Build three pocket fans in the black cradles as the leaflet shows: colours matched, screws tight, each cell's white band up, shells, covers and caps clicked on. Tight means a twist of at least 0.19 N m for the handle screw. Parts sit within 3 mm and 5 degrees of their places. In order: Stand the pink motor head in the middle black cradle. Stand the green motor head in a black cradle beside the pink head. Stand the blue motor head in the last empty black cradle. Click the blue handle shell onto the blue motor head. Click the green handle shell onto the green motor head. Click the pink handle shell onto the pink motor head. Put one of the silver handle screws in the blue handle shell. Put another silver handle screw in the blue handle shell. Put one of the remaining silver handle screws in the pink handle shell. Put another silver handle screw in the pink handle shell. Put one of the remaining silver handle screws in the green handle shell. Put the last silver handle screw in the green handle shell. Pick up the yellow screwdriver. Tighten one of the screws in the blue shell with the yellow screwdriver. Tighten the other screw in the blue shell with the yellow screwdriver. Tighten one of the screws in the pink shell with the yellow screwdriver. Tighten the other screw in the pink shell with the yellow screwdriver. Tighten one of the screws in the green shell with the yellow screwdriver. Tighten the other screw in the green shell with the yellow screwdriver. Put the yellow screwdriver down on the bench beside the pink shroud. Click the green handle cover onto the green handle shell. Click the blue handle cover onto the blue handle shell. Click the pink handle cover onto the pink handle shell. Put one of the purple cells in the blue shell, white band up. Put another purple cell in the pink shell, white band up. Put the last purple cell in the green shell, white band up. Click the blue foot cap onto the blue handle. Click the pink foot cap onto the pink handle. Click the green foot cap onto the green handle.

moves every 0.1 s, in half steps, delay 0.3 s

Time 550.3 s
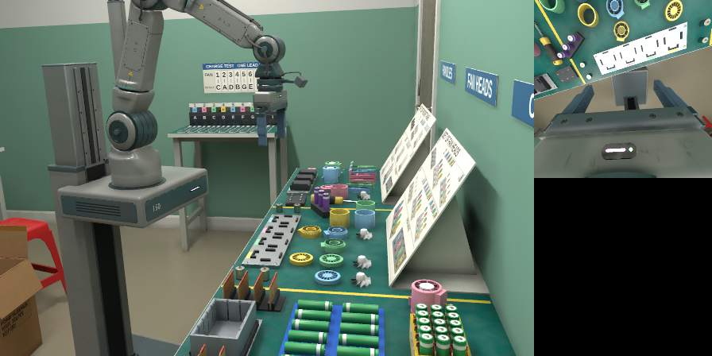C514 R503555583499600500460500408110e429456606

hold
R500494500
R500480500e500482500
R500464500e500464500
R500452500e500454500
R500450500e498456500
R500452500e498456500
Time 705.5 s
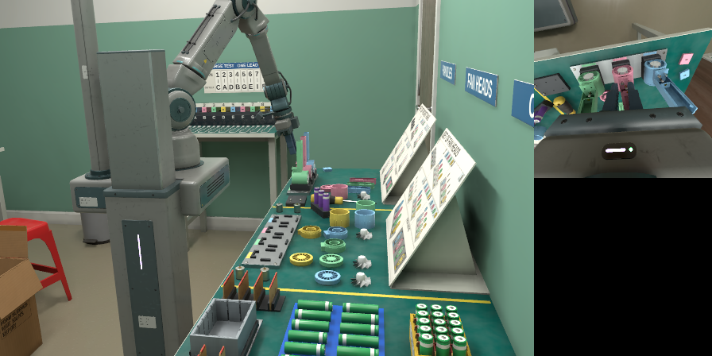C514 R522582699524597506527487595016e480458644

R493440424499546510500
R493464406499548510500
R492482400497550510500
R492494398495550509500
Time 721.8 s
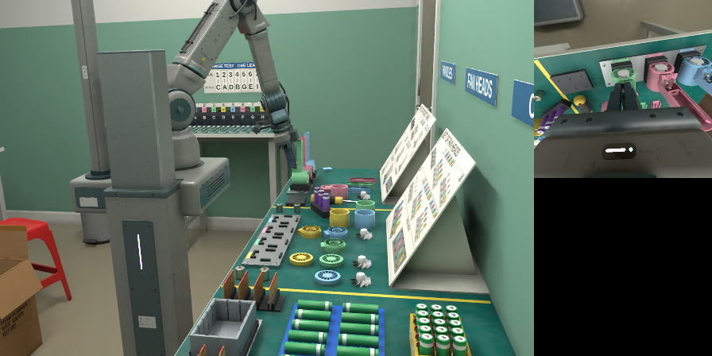C514 R520594678525596508519487597006e481458643

R500502500500500500507
hold
hold
hold
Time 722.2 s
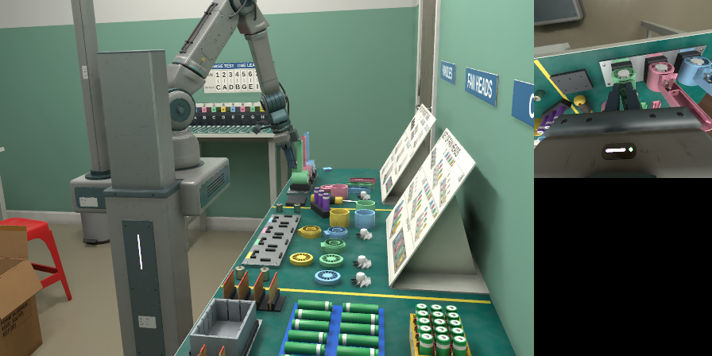C514 R520594678525596508519487597013e481459643

hold
R492482501500500502524
R484460502
R484432502498500500500
R490416499496500503500
R499398494
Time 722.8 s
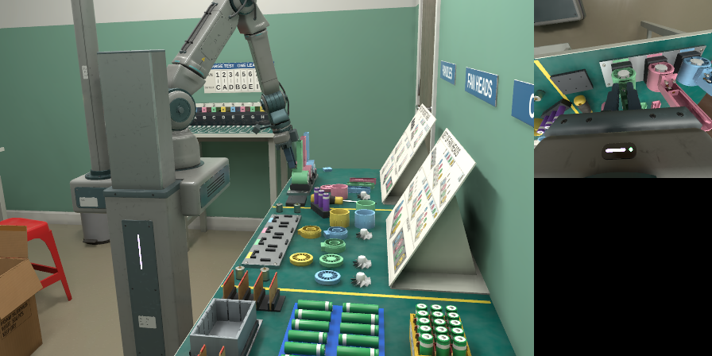C514 R519592678525597508520487597030e480456639

R509394479497500505500
R528410452495500505500
R544438425495500507500
R557468405495500507500
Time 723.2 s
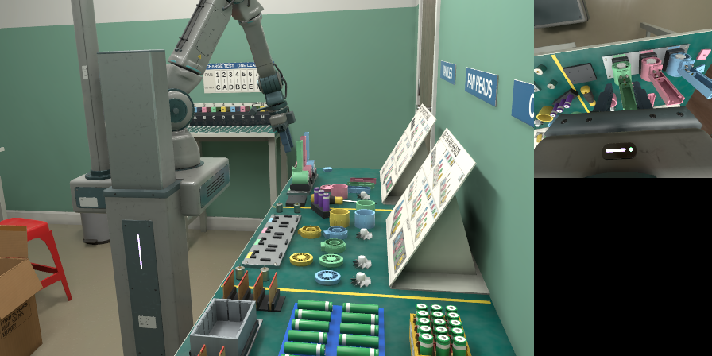C514 R518574677524597507520489597037e473448624

R562490398495500507500
R560514399495500505500
R555538405495500505500
R544568425495500505500
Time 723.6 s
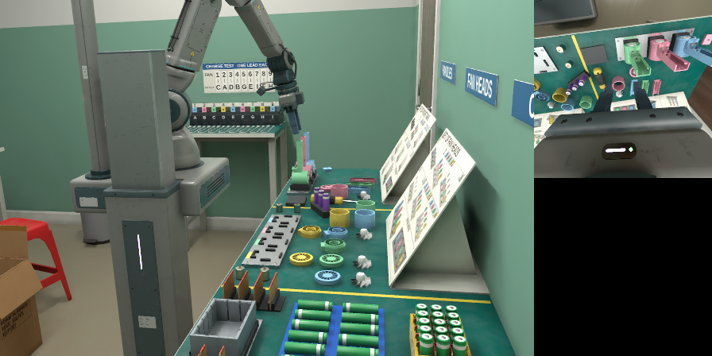C514 R527562661520598503520493598037e470445613

R531592449495500505500
R515606476495500505500
R505606491
R498596498496500501500
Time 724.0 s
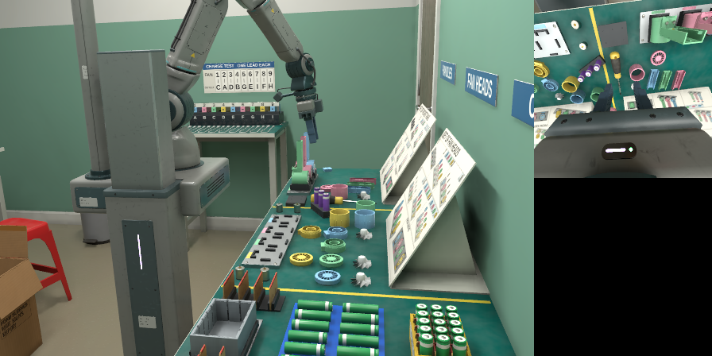C514 R537572644516599500520497598037e482451608

R498584500496500501500
R502566500
R504552499
R502528500
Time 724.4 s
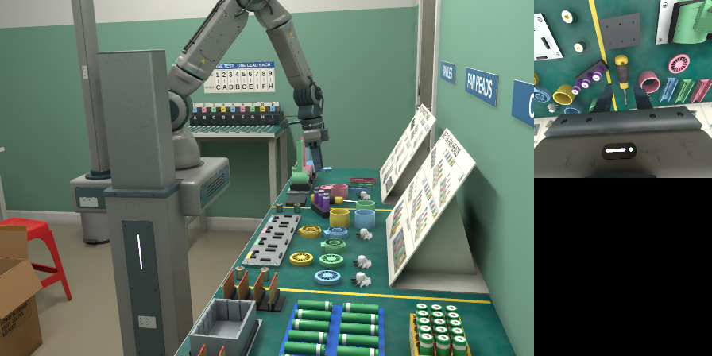C514 R539593641513599497520501598037e496461616

R500510500
hold
hold
R502520500
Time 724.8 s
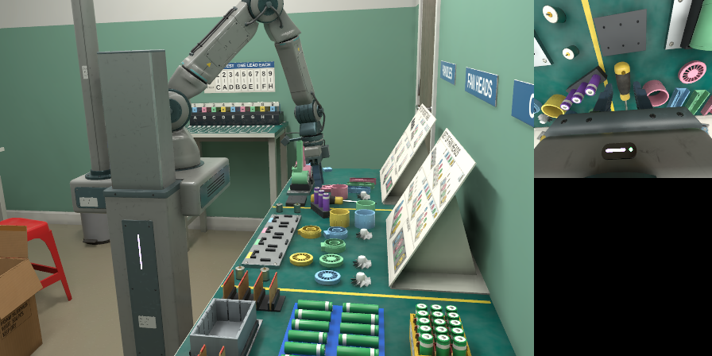C514 R539603641513599496520501598037e500466619

R506540497
R508550499
R508548499
R504542497
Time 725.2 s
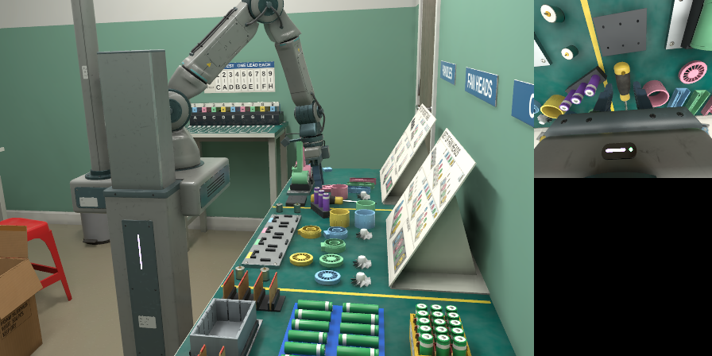C514 R539605641513599496520501598037e502468622

R504532497
R504518499
R500506500
hold
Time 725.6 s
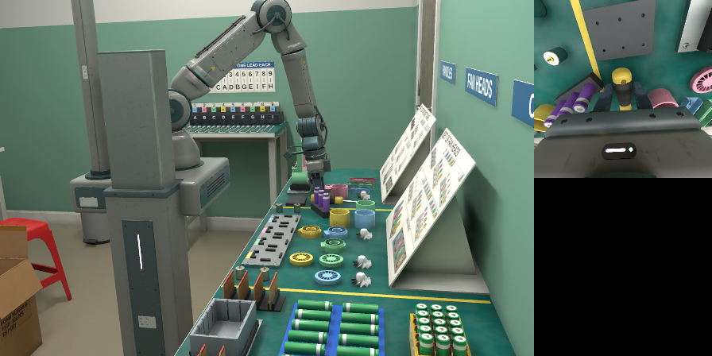C514 R541615641513599496520501598037e507475626

hold
R500500500500500500463
hold
hold
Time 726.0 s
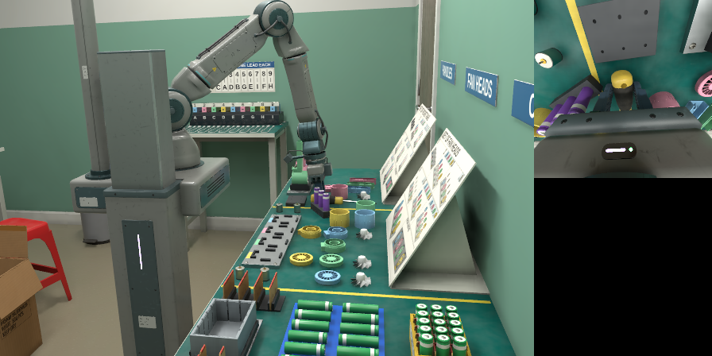C514 R541616641513599496520501598037e507475627

hold
R500496500
R500478500
R500454502502500502500
R504432512510504503500
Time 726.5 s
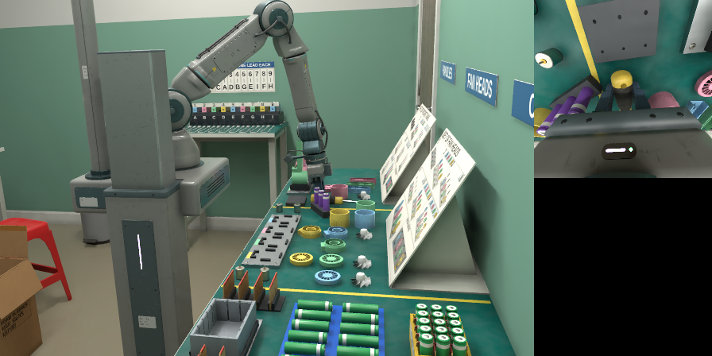C514 R541616641513599496520501598033e507475627

R505420522519512505500
R507414533530520512500
R508414543541524516500
R511416547547526522500
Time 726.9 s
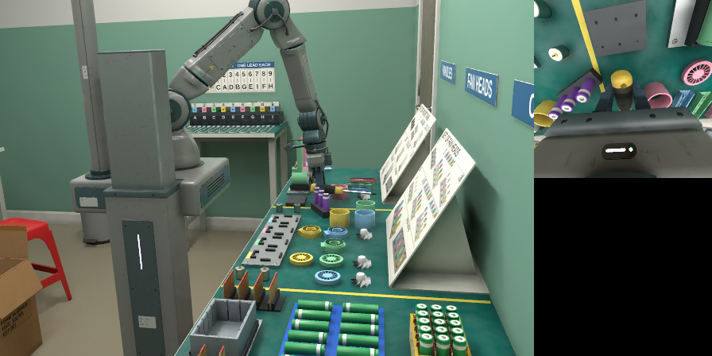C514 R541604643511599502524495597033e503468614

R509420549548528526500
R512424553549530529500
R512428555549528531500
R512434559549526533500
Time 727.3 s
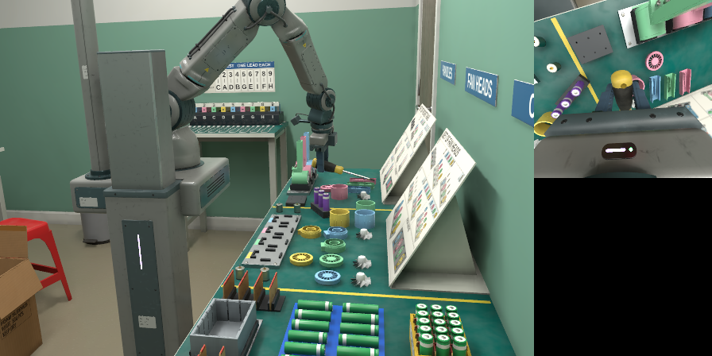C514 R543586652500595530544473586033e501468589

R515438563548526538500
R516448568546524542500
R518458572547522544500
R521472576545518544500
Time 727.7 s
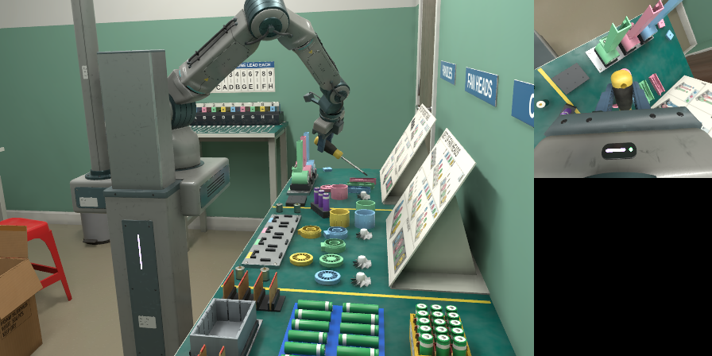C514 R545572664488578561567461563033e504479572

R523480578543516544500
R524488581539512547500
R523488580537510545500
R523490578532506542500
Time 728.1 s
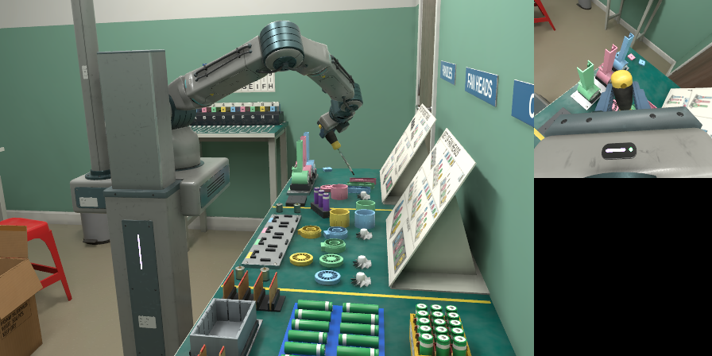C514 R550565680477550584586469542033e514501567

R522492572530504538500
R520496568525502533500
R519504562520500527500
R515522548513500518500
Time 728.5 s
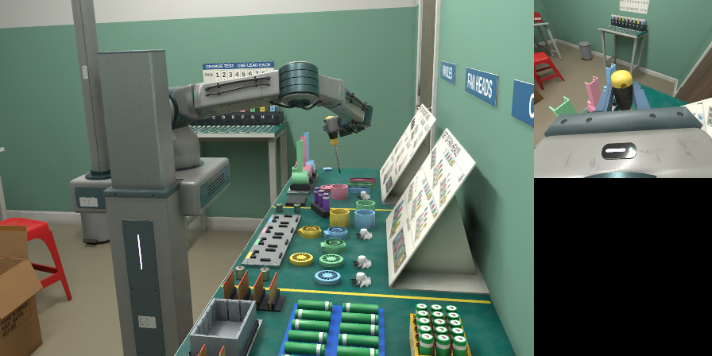C514 R554563696470520593594489533033e523522574

R511540533507500509500
R504546516
R501544504
R500536500500502500500
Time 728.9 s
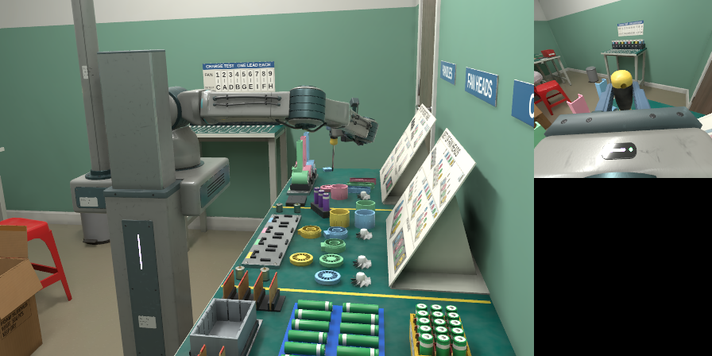C514 R558568707468506594595500532033e526536584

R500528500
R500514500
hold
hold
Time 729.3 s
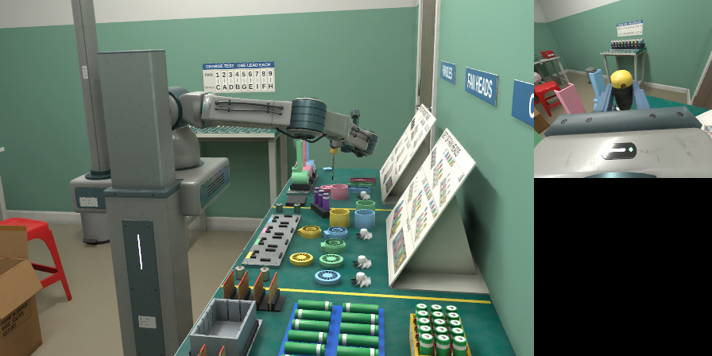C514 R558575707468506595595500532033e526541586

R502508498485500496500
R503512493470500490500
R505514491458500486500
R503514493455500484500
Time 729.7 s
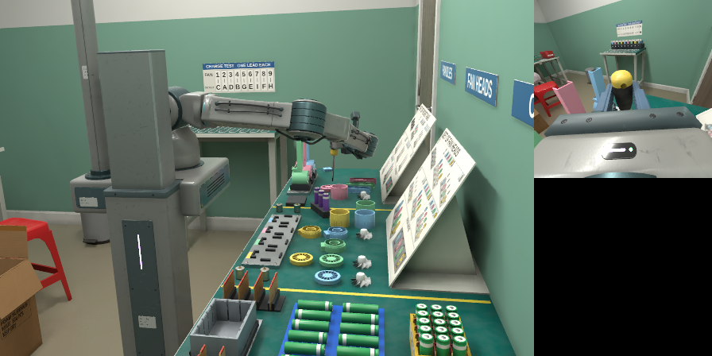C514 R558575707468507595595500532033e526540586

R502514498455500484500
R502514500455500484500
R502514498453500484500
R501516494452500487500
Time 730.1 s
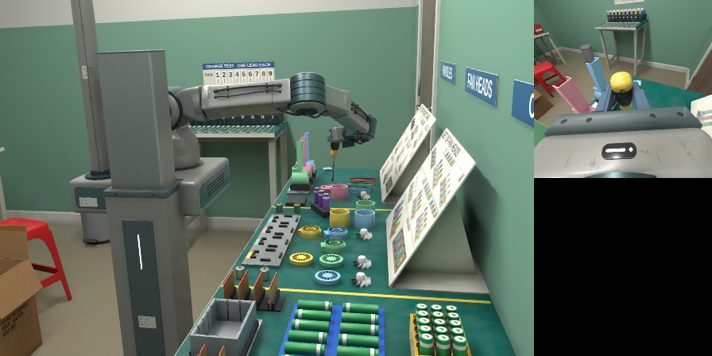C514 R558577706470536588595500532032e527520590

R501516492452502487500
R501516492452502487500
R501516492449500485500
R501516490447500485500
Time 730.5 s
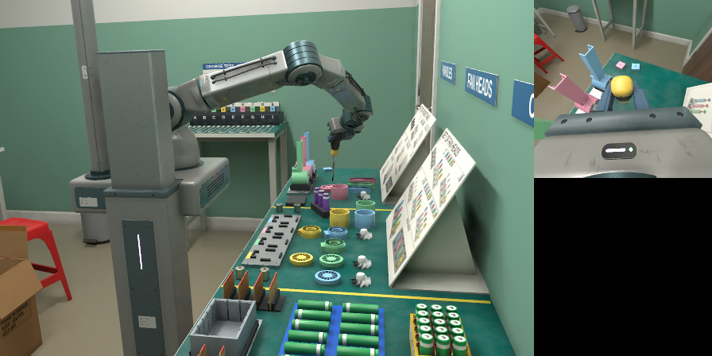C514 R559578706475562574595500532031e524502601

R501516490447500485500
R503516490449500485500
R503516490450500487500
R503514490450500487500
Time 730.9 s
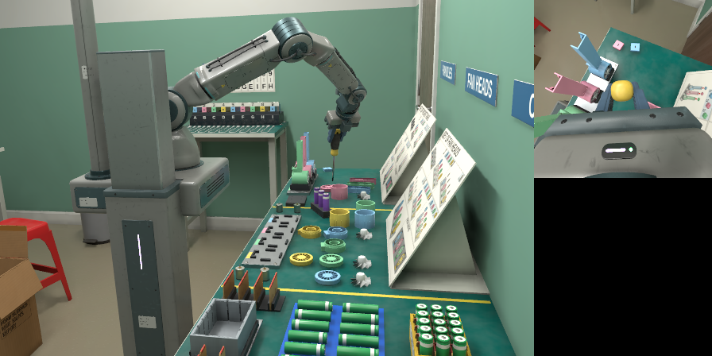C514 R559578705483584552595500532032e517488617

R501514490449500485500
R501514490453500484500
R501512492466500491500
hold
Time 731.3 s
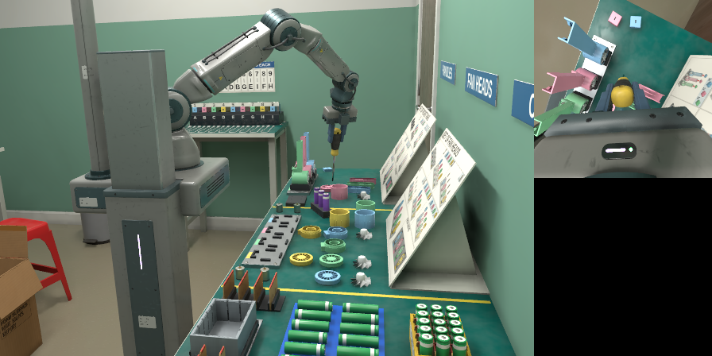C514 R559579704491597525595500532031e510482633

hold
hold
R499504494
R499492494
